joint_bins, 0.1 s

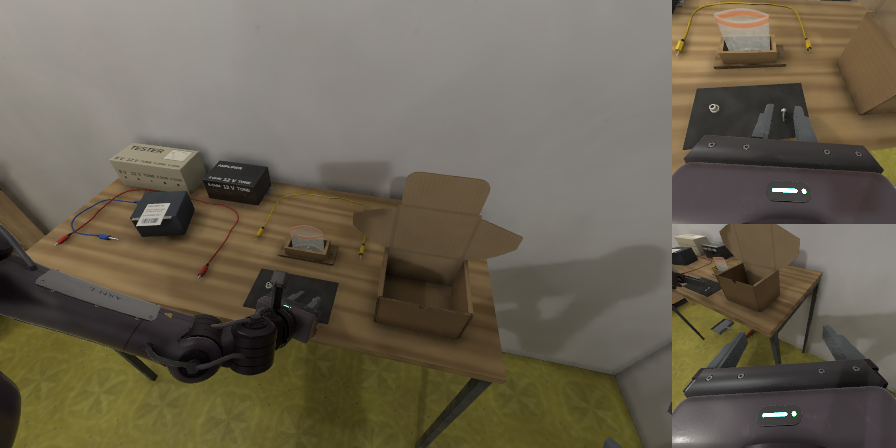R joints -5 122 -84 130 61 23 -112, 317 -363 143, 79 48 -38, 54 -84 5, 110. L joints 82 59 -135 128 25 -55 -96, 465 156 44, 79 -14 -60, -17 -98 0, 28. Torso joints 741. Base. Head 13 44. Camera 133 18 616, 70 16 -70, 22 -97 0

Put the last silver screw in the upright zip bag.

128 128 128 128 128 128 128 255 128 128 128 128 129 128 127 66 128 128 128 128 128 128
